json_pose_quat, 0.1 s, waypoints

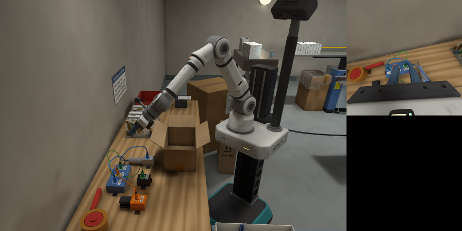R 664 -246 278, 40 -57 -72, -83 -56 -1, 25. Base. Camera 1218 620 841, -63 -65 -43, -72 70 -1
{"arm": {"position": [0.664, -0.246, 0.278], "rotation": [0.170, 0.819, -0.435, 0.335], "gripper": 0.025}, "base": [0.000, 0.000, 0.000]}

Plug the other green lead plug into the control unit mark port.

{"done": true}
